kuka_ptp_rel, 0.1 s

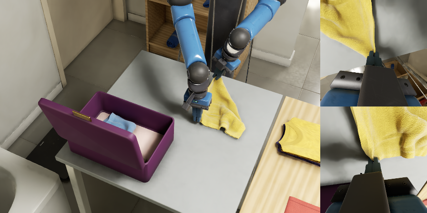R joints -41 34 40 2 -71 -148, 483 150 34, 2 7 -100, -15 99 6, 4. L joints -4 -24 119 17 -94 -8, 287 138 90, 1 -29 -96, -22 -93 28, 4. Torso joints 774. Base. Camera 1448 541 1225, -58 -34 -74, -50 87 0

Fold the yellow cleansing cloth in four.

R: PTP_REL {A1 0.17, A2 -1.17, A3 3.49, A4 -0.10, A5 -2.22, A6 1.26}
L: PTP_REL {A1 -0.41, A2 0.06, A3 0.48, A4 -0.50, A5 -0.32, A6 0.17}
L: GRIP(4.0)
